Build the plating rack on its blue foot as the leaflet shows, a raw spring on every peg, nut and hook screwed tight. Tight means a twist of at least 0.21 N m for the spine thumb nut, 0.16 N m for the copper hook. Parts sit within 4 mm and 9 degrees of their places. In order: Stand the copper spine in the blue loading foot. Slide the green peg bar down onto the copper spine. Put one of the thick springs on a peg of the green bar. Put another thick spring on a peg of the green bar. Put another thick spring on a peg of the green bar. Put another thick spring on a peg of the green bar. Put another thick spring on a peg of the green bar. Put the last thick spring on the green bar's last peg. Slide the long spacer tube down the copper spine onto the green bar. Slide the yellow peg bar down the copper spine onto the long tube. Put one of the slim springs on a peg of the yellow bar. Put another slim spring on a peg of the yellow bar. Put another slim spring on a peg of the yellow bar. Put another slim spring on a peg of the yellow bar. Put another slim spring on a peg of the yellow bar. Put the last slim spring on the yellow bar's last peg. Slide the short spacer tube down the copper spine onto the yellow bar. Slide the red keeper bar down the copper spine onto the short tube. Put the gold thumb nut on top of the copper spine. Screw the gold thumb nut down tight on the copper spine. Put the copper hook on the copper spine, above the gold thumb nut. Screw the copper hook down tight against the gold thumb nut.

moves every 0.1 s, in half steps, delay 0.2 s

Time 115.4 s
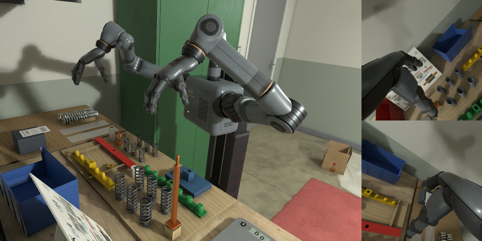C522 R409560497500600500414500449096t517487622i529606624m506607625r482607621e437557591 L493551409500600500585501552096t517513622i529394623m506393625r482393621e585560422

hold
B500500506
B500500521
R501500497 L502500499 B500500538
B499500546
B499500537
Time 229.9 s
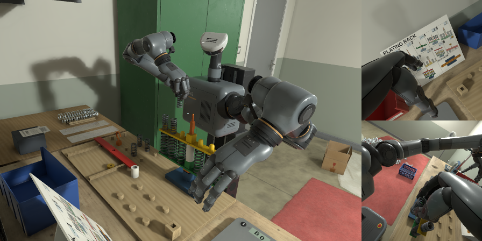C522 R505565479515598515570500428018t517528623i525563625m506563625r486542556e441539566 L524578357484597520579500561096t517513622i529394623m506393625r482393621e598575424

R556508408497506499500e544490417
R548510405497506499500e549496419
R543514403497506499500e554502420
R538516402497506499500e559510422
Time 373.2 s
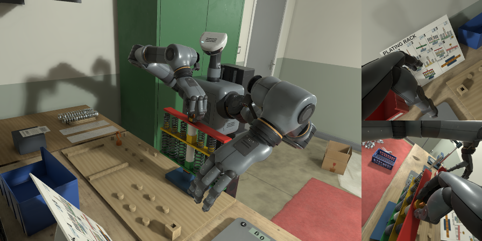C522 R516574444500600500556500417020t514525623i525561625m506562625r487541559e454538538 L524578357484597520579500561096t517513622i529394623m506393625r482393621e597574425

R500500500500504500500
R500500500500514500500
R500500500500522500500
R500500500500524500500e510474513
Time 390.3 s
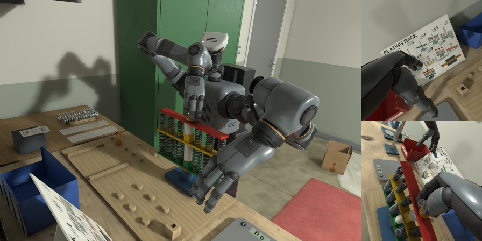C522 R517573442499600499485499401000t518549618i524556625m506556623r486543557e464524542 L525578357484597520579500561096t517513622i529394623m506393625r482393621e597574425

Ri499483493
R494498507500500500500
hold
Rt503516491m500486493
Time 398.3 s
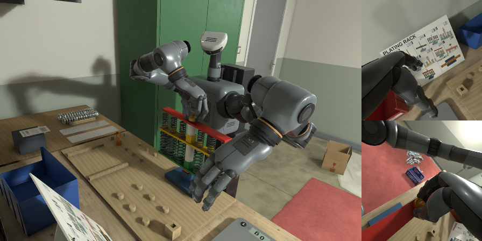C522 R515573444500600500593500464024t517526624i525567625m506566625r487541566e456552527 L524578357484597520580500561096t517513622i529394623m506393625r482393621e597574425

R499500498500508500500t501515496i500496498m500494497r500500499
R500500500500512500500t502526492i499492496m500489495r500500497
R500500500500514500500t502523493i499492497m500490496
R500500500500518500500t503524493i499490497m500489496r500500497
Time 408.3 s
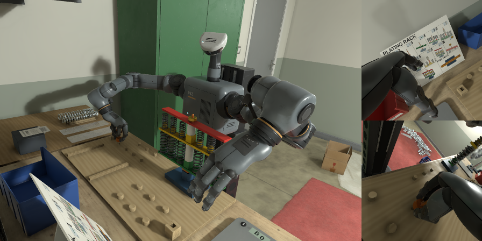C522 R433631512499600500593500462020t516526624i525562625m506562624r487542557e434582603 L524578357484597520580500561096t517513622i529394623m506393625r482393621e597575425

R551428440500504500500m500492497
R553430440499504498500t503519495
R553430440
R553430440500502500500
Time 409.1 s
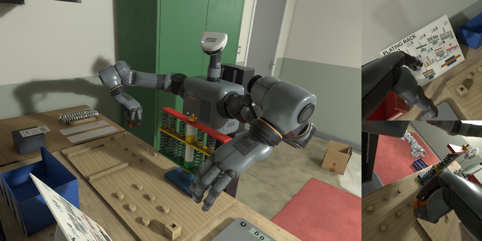C522 R455601487500600500591500458019t517526624i525562625m506562624r486542556e429574582 L524578357484597520579500561096t517513622i529394623m506393625r482393621e597574425

R553430440500502500500e511462433
R553430440500504500500
R553430440
R552430442498502501500
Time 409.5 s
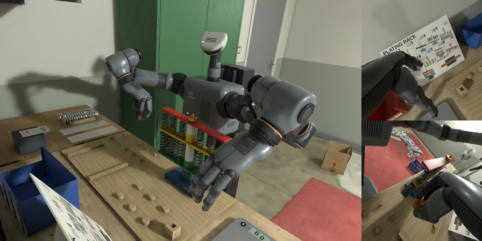C522 R467585474500600501590500456019t517526624i525562625m506562624r486542556e431566567 L524578357484597520579500561096t517513622i529394623m506393625r482393621e597574425

R555432443498504501500
R556434442
R564440446500504500500e544456439
R576450448e548456444
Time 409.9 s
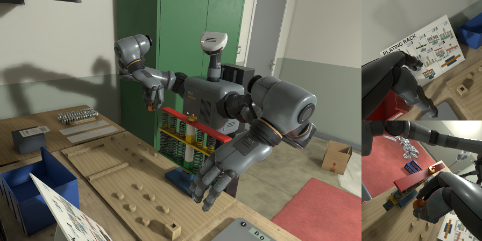C522 R479570461500600500589501454019t517526624i525562625m506562624r486542556e437558551 L524578357484597520579500561096t517513622i529394623m506393625r482393621e597574425

R584462453497502499500e546466449
R594474460497504499500e545472456
R597486467
R595496472498504501500
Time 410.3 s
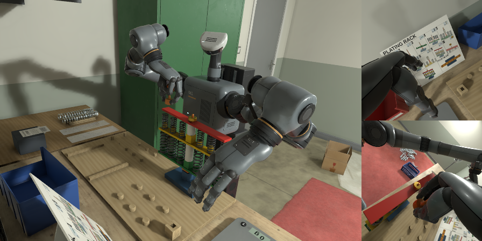C522 R496561450500600501588500452019t517526624i525562625m506562624r486542556e448549538 L524578357484597520579500561096t517513622i529394623m506393625r482393621e597574425

R572512480
R545524488
R520518496
hold
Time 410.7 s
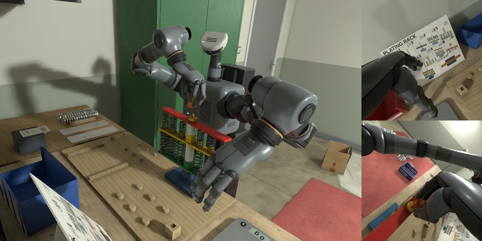C522 R514562445499600500587501450019t517526624i525562625m506562624r486542556e456545530 L524578357484597520580500561096t517513622i529394623m506393625r482393621e597574425

hold
hold
hold
hold
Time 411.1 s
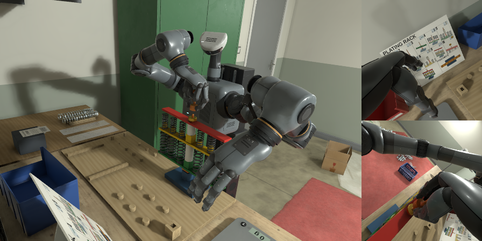C522 R516563444500600500587500450019t517526624i525562625m506562624r486542556e457546529 L524578357484597520580500561096t517513622i529394623m506393625r482393621e597574425

R498502501
R498506501500502500500
R497508499
R499508498498502501500
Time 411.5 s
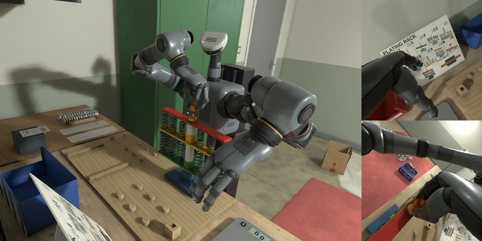C522 R516564444500600500587500450019t517526624i525562625m506562624r486542556e456547529 L524578357484597520580500561096t517513622i529394623m506393625r482393621e597574425

R500510500
R498510501
R498510501
R500510500
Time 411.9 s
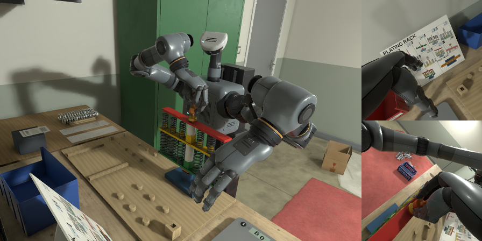C522 R515566444499600499586500449019t517526624i525562625m506562624r486542556e455547529 L524578357484597520580500561096t517513622i529394623m506393625r482393621e597574425

R500510500e497498503
R502510499
R503506501500510500500
R501504502500524500500
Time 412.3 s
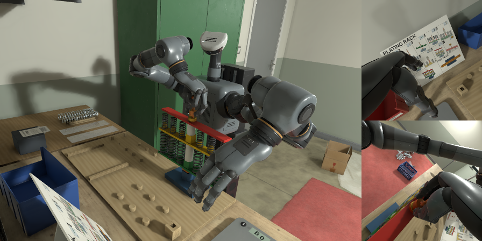C522 R515568444499600499586500449019t517526624i525562625m506562624r486542556e455548530 L524578357484597520580500561096t517513622i529394623m506393625r482393621e597574425

R498504501500534500500
R500498500500490500500
hold
hold
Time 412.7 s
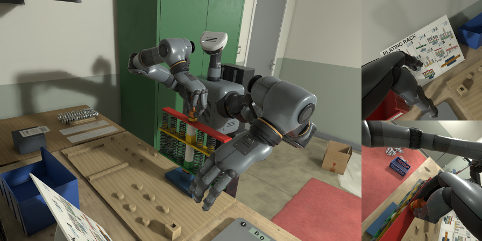C522 R515568444499600499578500437019t517526624i525562625m506562624r486542556e453546533 L524578358484597520580500561096t517513622i529394623m506393625r482393621e597574425

hold
R502500504
hold
R500500500500506500500t501520494m500494497
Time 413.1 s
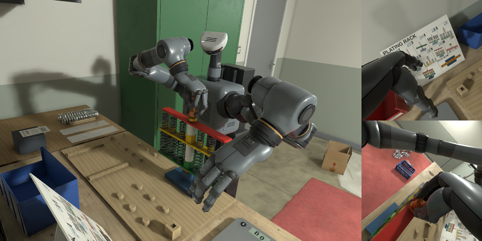C522 R515568444499600499584500445019t517526624i525562625m506561624r486542556e454548530 L524578357484597520580500561096t517513622i529394623m506393625r482393621e597574425

R500500500500520500500
R500500500500526500500
hold
hold
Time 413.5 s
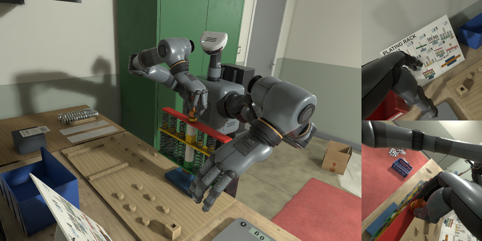C522 R515569444499600499578500438019t515526623i525562625m506562624r486542556e453547532 L524578357484597520580500561096t517513622i529394623m506393625r482393621e597574425

hold
hold
hold
Rt505519494e496522491
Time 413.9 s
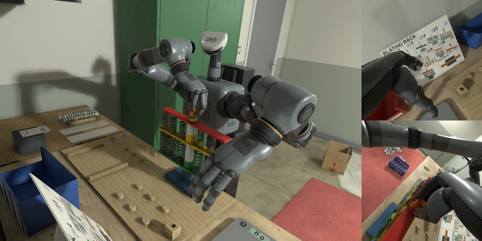C522 R515569444500600499576500435019t515526623i525562625m506562624r486542556e453546533 L524578357484597520580500561096t517513622i529394623m506393625r482393621e597574425

Rt504515496i499491497m500494498e496534484
Rt501505499i500497499m500498499
R500498500t499500500i500501500m500501500
Rt499499500i500501500m500502500
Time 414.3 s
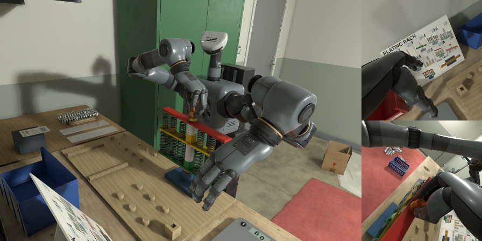C522 R515568444500600499576500435020t516526623i525562625m506562624r486542556e452550531 L524578357484597520580500561096t517513622i529394623m506393625r482393621e597574425

R501500502t499499500i500502500m500502500
Rt500498500i500502500m500502500
R499498498t500495500i501507500m500507500r500499502
R500486496504502505500t501490500i501513500m500512500r500499505
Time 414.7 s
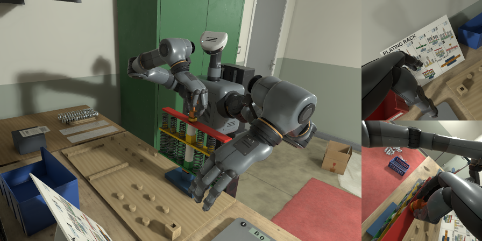C522 R515568444499600499576500435024t515524624i525564625m506564624r486542556e452550531 L524578357484597520580500561096t517513622i529394623m506393625r482393621e597574425

R502476495508500510500t501487500i502516500m500516500r500499505
R503480492513500516500t501488500i501515499m500514500r500499506
R503486490517500521500t501493500i501509499m500509500r500499505
R502492488519500520500r500499505
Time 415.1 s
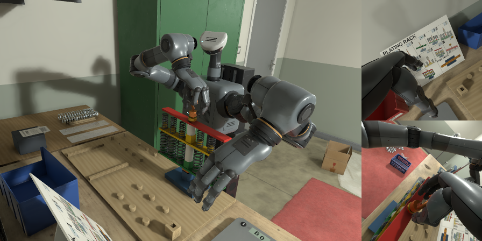C522 R515565443495600503576506435049t516513624i526579625m506579624r487541561e455548529 L524578357484597520580500561096t517513622i529394623m506393625r482393621e597574425

R501494487519500520500i500501500e567466473
R500494489520500522500
R501492491517500521500
R502496495510500513500
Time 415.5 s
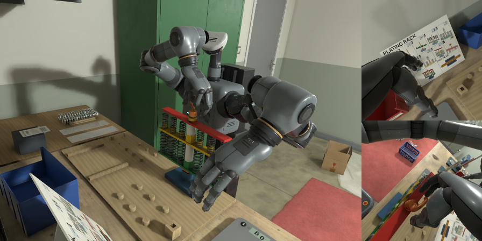C522 R515564441481597516573525437060t517508624i527585624m506585624r487540566e468541523 L524578357484597520579500561096t517513622i529394623m506393625r482393621e597574425

R499498498504500505500
hold
hold
hold
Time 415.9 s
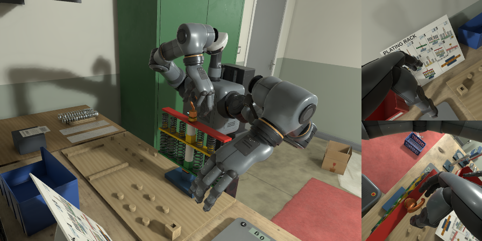C522 R515563440471593525570538439061t517508624i527585625m506585624r487540567e479538519 L524578357484597520579500561096t517513622i529394623m506393625r482393621e597574425

hold
R519502510
R533502517
R535500518
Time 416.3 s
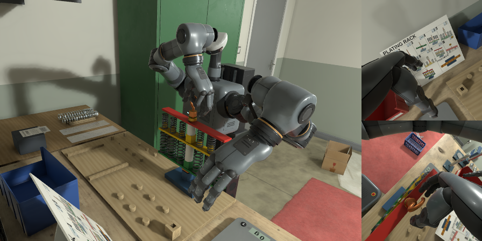C522 R515563440471593524570538439061t517508624i527585625m506585624r487540567e479538519 L524578357484597520580500561096t517513622i529394623m506393625r482393621e597574425

R533500512t501501500
R525500507
Rt502502500
Rt502503500
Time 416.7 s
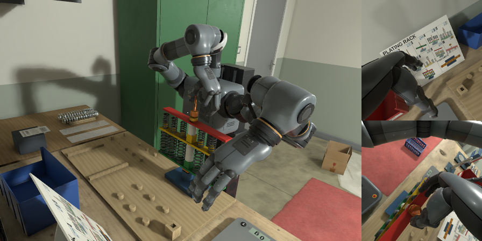C522 R522563443471593524570538439062t516507624i527585625m506585624r487540567e478538519 L524578357484597520580500561096t517513622i529394623m506393625r482393621e597574425

hold
R500500500
hold
hold
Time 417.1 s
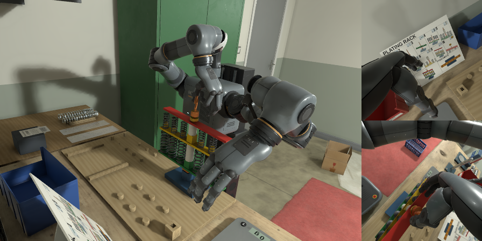C522 R522563444471593524570538439061t517508624i527585625m506585624r487540567e478538519 L524578357484597520580500561096t517513622i529394623m506393625r482393621e597574425

Rt501503500
R492498497498506501500
R477498492498516501500
R464498491500520500500t500502500e490494508
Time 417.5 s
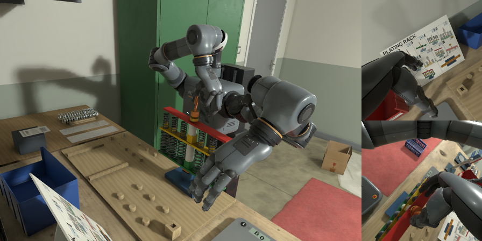C522 R522563444471593524570538439060t517508623i527585625m506585624r487540567e478538519 L524578357484597520580500561096t517513622i529394623m506393625r482393621e597574425

R459498491500522500500t499499500
R468498491500518500500
hold
R498500501
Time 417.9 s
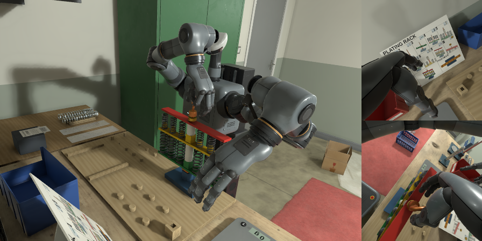C522 R515562441475593528560537429058t517510624i527585625m506585624r487540567e476537521 L524578357484597520580500561096t517513622i529394623m506393625r482393621e597574425

hold
Rt500499500
hold
hold
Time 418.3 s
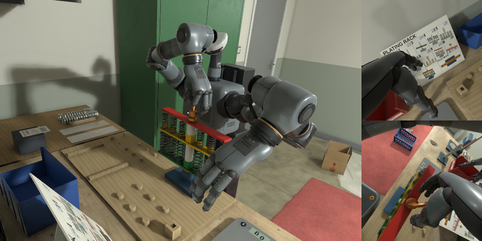C522 R514563441476593528558537428059t517509624i527585625m506585624r487540567e476537521 L524578357484597520580500561096t517513622i529394623m506393625r482393621e597574425

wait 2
R496498502 B500500501
R494498502500502500500 L504500500 B500500503
R494500502 L508500499500498500500 B500500507
R494500502500502500500 L516498498 B500500512
R493500505500502500500 L524500497500496500500 B500500516
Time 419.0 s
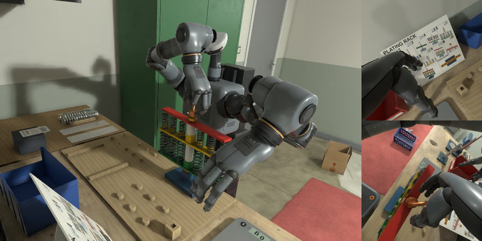C522 R514562441476593529558537428060t517509624i527585625m506585624r487540567e476537521 L525578357484597520579500561096t517513622i529394623m506393625r482393621e598574425

R491500506500504500500 L527500498 B500500518
R485500506500504500500 L522500500500498500500 B499500520
R477500507500506500500 L513500499500498500500 B499500521
R472498511500508500500 L511498500 B500500523
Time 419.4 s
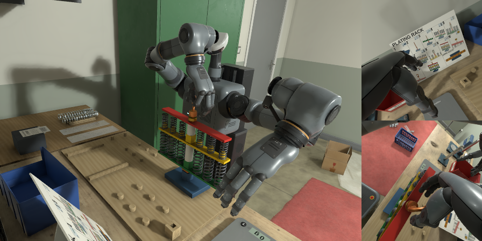C522 R517563440475593528560537429060t517509624i527585625m506585624r487540567e474537519 L538578356483597519575501566096t517513622i529394623m506393625r482393621e605573428

R472500511500506500500 L509498501500498500500 B500500523
R470500510500508500500 B500500522
R470500510500508500500 B500500522
R470500510500508500500 L498498501 B500500521
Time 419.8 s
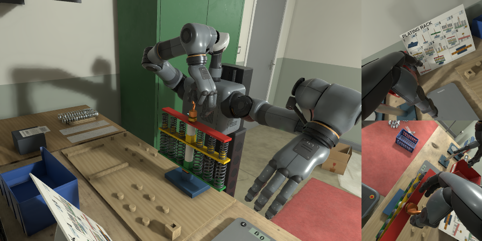C522 R518563440475593527561537430060t517509624i527585625m506585624r487540567e472537516 L553578355481597517569500572096t517513622i529394623m506393625r482393621e615573433

R470500510500508500500e478494515 L496500500 B499500519
R471500509501508502500 L491500499500502500500 B499500516
R474498511500506500500 L487498501 B500500513
R478498509500506500500 L485500500500502500500 B500500510
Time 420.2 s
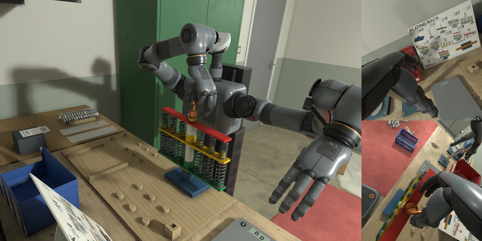C522 R517563440475593527560537429060t517508623i527585625m506585624r487540567e468537514 L564578355480597516565500576096t517513622i529394623m506393625r482393621e622573437

R481500506 L478500498 B500500506
R483500505500504500500 L478500498500504500500
R487500505500504500500 L478500500
R489500505 L483500500500502500500
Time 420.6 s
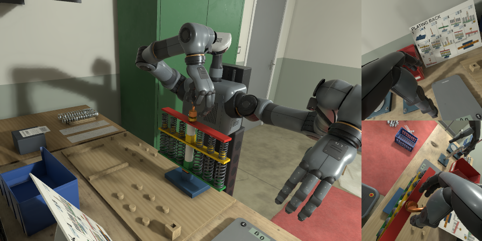C522 R516562441475593528560537429060t517508623i527585625m506585624r487540567e465537514 L565578355480597516564501577096t517513622i529394623m506393625r482393621e623574438

R493500503502502499500 L489498500
L496500500500502500500
L498500501
hold
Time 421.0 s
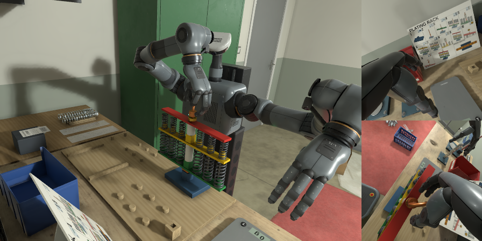C522 R514562441476593529558538428060t517508623i527585625m506585624r487540567e463537515 L562578355480597517566500575096t517513622i529394623m506393625r482393621e621574436

hold
hold
R516502507 B500500500
R533502508
R539502506
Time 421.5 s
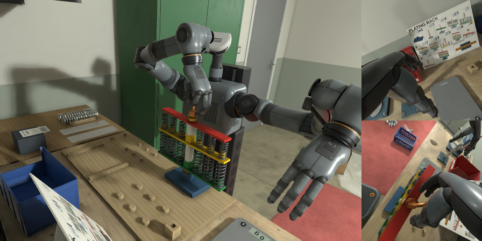C522 R514562441476593529558538428060t517508623i527585625m506585624r487540567e464537515 L562578355480597517566500575096t517513622i529394623m506393625r482393621e621574436

R536500503
R532500493
R526500485
R523500476t500502500
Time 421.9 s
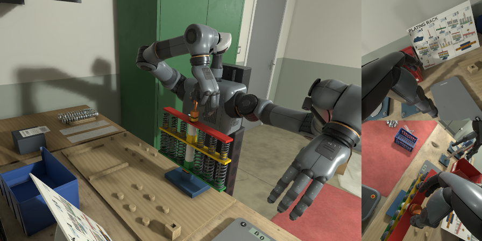C522 R521563443476593529558538428061t517508623i527585625m506585624r487540567e466536513 L562578355480597517566500575096t517513622i529394623m506393625r482393621e621574436

R516500470t500503500
R505500465t499504500
R495500465
R484502472t499505500
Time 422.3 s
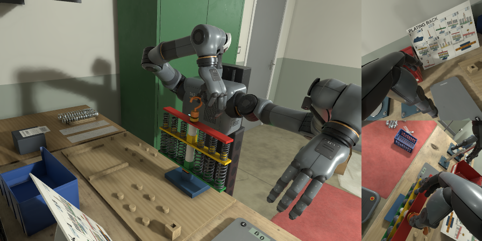C522 R526563438476593529558538428062t517506623i527585625m506585624r487540567e473537510 L562577356481597517566500575096t517513622i529394623m506393625r482393621e621574436

R474502478
R468500485
R465500495
R465500505t497500500e475496512
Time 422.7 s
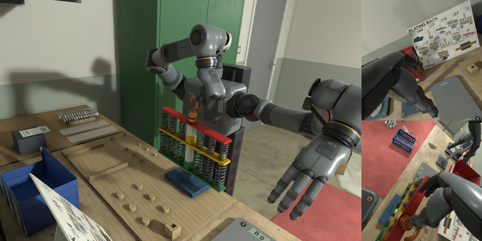C522 R524563432476593529558538428059t518509623i527585625m506585624r487540567e477538508 L562578356480597517566500575096t517513622i529394623m506393625r482393621e621574436

R467502514e468496517
R471502525t496498500
R481502532t498496500
R494500533t499495500
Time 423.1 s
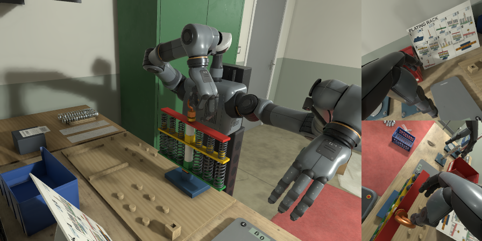C522 R517563432476593529558538428056t517513624i527585625m506585624r487540567e472538509 L563578355480597517566500575096t517513622i529394623m506393625r482393621e621574436

R505500535t500494500
R515498533t501494500
R522498528
R531498518t503496500
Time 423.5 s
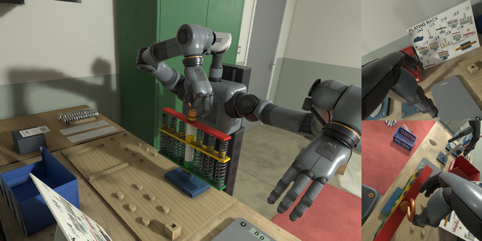C522 R515563439476593529558538428057t514511623i527585625m506585624r487540567e466538513 L562578355480597517566500575096t517513622i529394623m506393625r482393621e621574436

R535500507
R537500496t504501500
R533500486t504502500
R526500479t503504501
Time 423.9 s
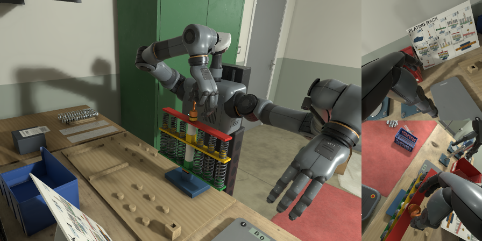C522 R520563443476593529558538428064t515505623i527585625m506585624r487540567e466537514 L562578355481597517566500575096t517513622i529394623m506393625r482393621e621574436

R517500472t502505501e533496486
R506500467t500506501e531498487
R497500467t499506500e527504487
R487502469t499506500e519506488
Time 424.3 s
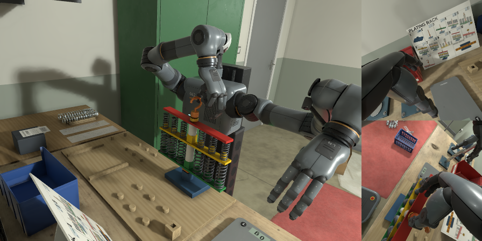C522 R526563439476593529558538428064t519504624i527585625m506585624r487540567e472536510 L562578356480597517566500575096t517513622i529394623m506393625r482393621e621574436

R477502475t498505500e510506494
R469502482e501504497
R467500492t497503499
R464500502t496501499
